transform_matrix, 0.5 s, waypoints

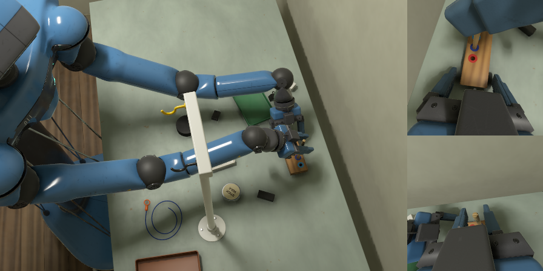R 803 186 117, 71 37 -60, 46 -89 0, 38. L 750 237 22, 27 -55 -79, -90 -44 0, 84. Base. Camera 695 -459 1410, -15 42 -90, 97 24 -6
right matrix: 0.532 0.458 0.712 0.803 0.275 -0.889 0.366 0.186 0.801 0.001 -0.599 0.117; gripper: 0.038
left matrix: 0.349 -0.897 0.272 0.750 -0.709 -0.442 -0.549 0.237 0.612 -0.001 -0.791 0.022; gripper: 0.084
base: 0.000 0.000 0.000

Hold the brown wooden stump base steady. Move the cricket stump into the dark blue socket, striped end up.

right matrix: 0.541 0.459 0.705 0.735 0.275 -0.888 0.368 0.148 0.795 -0.005 -0.607 0.137
left matrix: 0.350 -0.897 0.269 0.729 -0.707 -0.442 -0.552 0.279 0.614 0.003 -0.789 0.082
base: 0.001 0.000 -0.001
